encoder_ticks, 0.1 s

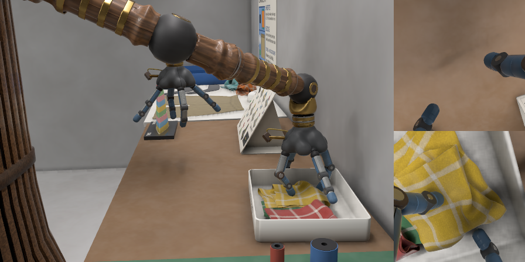R joints 2 63 -89 38 67 -70 23, 821 -25 30, 4 -7 -100, 95 30 2, 66, tips 0 -43 178, 144 0 160, 0 43 179, -140 0 163. L joints 73 72 -116 134 59 -85 -3, 440 276 174, 0 1 -100, -35 94 1, 99, tips 0 59 179, 143 0 161, 0 -60 179, -146 0 158. Torso joints 494. Base. Camera 589 -1220 522, -6 97 -26, 100 5 -4
2076,2765,1039,2482,2807,1249,2305,66,0,-43,178,144,0,160,0,43,179,-140,0,163,2879,2871,725,3571,2715,1081,2017,99,0,59,179,143,0,161,0,-60,179,-146,0,158,494,0,0,2048

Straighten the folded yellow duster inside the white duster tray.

2082,2764,1037,2494,2804,1246,2312,66,0,-43,178,147,0,157,0,43,179,-144,0,159,2879,2871,725,3571,2714,1081,2017,100,0,59,179,146,0,157,0,-60,179,-146,0,158,494,0,0,2048
